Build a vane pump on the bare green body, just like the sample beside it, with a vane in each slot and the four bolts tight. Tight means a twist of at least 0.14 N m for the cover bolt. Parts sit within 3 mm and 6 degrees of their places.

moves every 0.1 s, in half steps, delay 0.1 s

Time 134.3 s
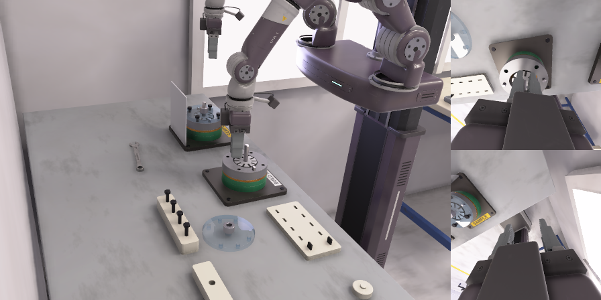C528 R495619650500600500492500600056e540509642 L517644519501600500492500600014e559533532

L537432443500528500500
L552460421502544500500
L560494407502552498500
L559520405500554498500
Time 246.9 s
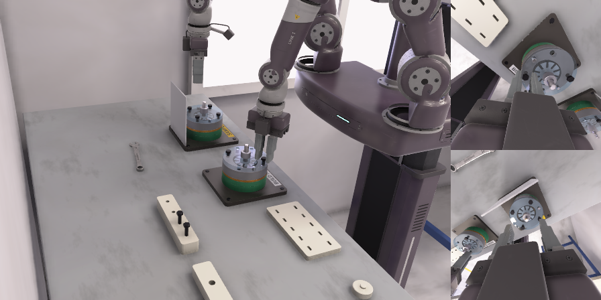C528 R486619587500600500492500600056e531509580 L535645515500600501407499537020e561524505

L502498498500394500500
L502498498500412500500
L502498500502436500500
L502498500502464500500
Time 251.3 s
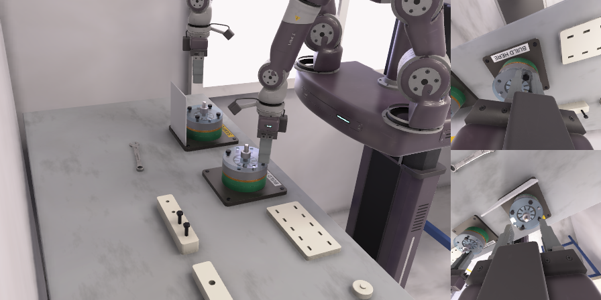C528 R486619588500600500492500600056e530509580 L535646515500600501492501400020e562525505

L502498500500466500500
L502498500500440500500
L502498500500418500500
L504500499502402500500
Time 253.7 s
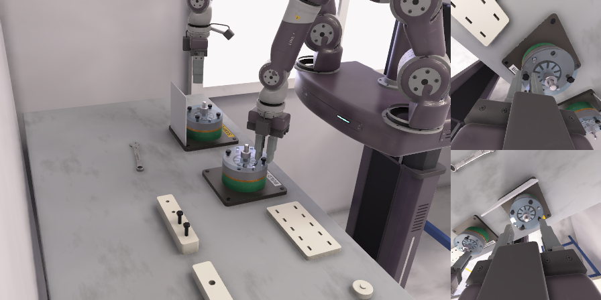C528 R486619587500600500492500600056e530509580 L535646515500600501403500525020e561524505

L502500498500394500500
L502500500500414502500
L504498499500438500500
L504498499500466500500
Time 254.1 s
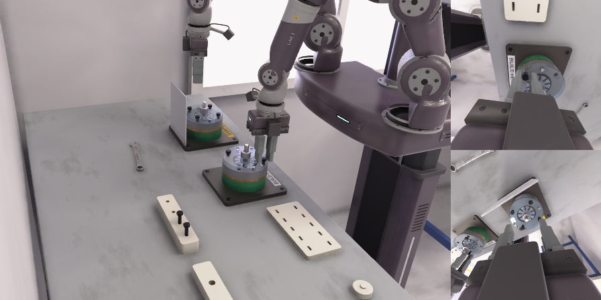C528 R486619587500600500492500600056e530509580 L535646515500600500406500466020e561525505

hold
hold
hold
L502498500500500500480
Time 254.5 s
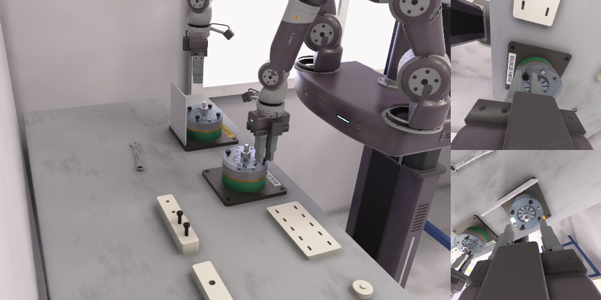C528 R486619587500600500492500600056e530509580 L535646515500600500410500457020e561525505

hold
hold
hold
L502498500500514502500
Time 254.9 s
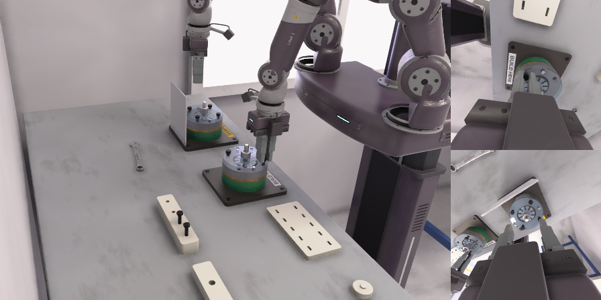C528 R486619587500600500492500600056e530509580 L535646515500600500410500457012e561525505

L502498500500536502500
L502498500500560500500
L502498500500584500500
L502498500500598500500
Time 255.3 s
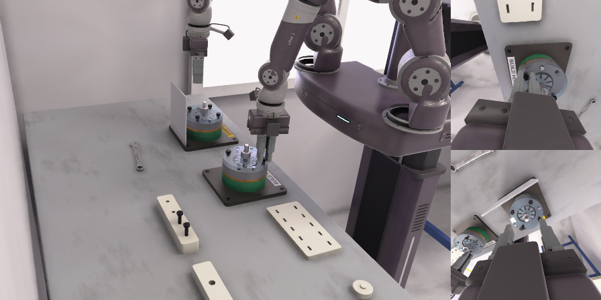C528 R486619587500600500492500600056e530509580 L535646515500600500401500490012e561525505

L502498500500600500500
L502498500500604502500
L502498500498604502500
L502498500498604502500
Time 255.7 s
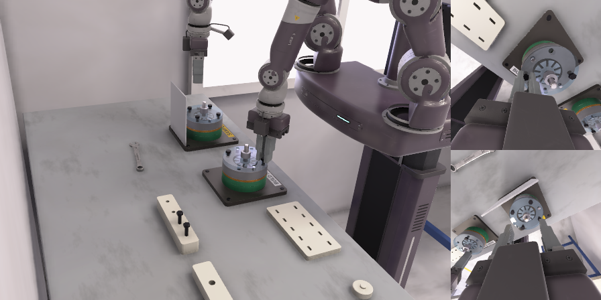C528 R486619587500600500492500600056e530509580 L535646515500600501421499561012e561525505

L502498500500604500500
L502498500500600500500
L502498500498602502500
L502498500498604502500
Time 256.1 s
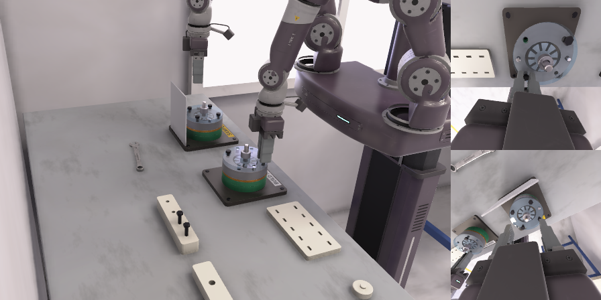C528 R486619587500600500492500600056e530509580 L535646515500600501486499599012e561525505

L502498500498604502500
L502498500498600500500
L502498500498602500500
L502498500498604502500
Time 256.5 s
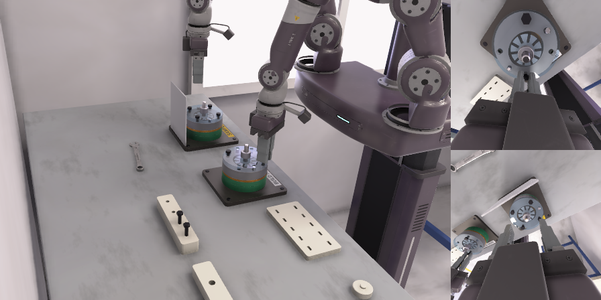C528 R486619587500600500492500600056e530509580 L535646515500600500560499580012e561525505

L502498500500602502500
L502498500498602502500
L502498500498602502500
L502498500498602502500
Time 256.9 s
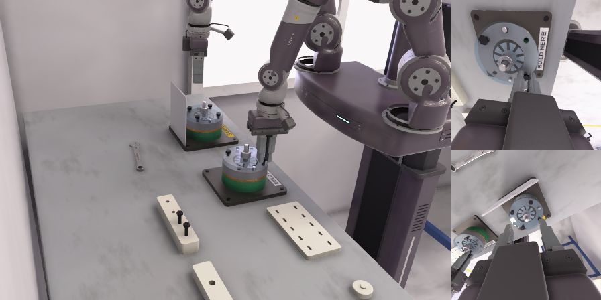C528 R486619587500600500492500600056e530509580 L535646515500600500599500515012e561525505

L502498500500602502500
L502498500500604500500
L502498500498602502500
L502498500498602502500
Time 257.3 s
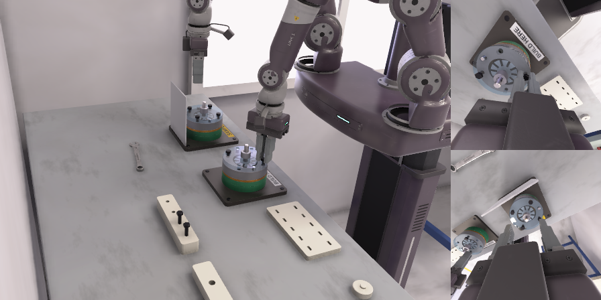C528 R486619587500600500492500600056e530509580 L535646515500600501582500442012e561525505

L502498500500602502500
L502498500500598500500
L504498499500584500500
L504498499500568502500
